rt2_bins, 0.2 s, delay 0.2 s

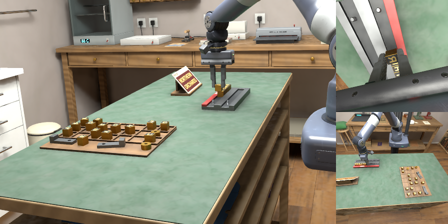R 536 -314 927, -1 1 -100, 100 8 0, 23. Base. Camera 13 1096 1243, 45 -86 -26, -89 -45 -6

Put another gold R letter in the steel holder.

0 128 128 121 128 128 128 255 128 128 128
